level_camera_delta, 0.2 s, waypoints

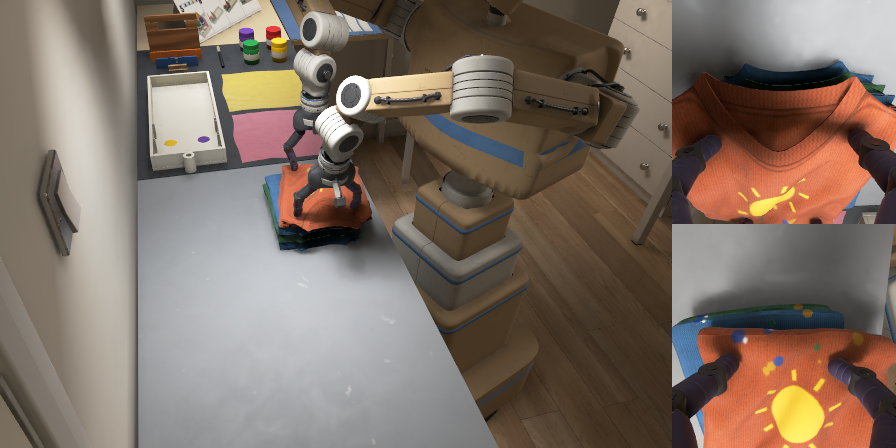R -24 725 1067, 0 100 0, 99 0 14, 73, tips 0 -45 146, 0 44 146. L 6 736 923, -8 96 28, -97 0 -26, 104, tips 0 61 146, 0 -60 147. Base. Camera 1584, 2 65 76, 100 -4 0

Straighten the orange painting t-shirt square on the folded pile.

R500502500500500500499t500500500i500500500 L500503500500499500499i500500500 B500500500
